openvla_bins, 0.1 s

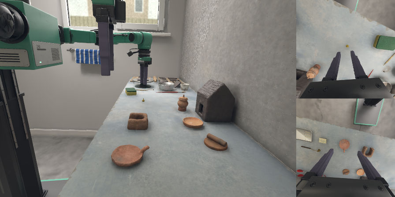R -92 -72 352, -4 96 29, -13 -29 95, 80. L -27 -95 865, -3 96 29, -47 -27 84, 32. Camera 284, 3 -96 -29

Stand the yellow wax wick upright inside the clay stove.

128 128 128 128 128 128 255 128 138 133 128 116 124 103
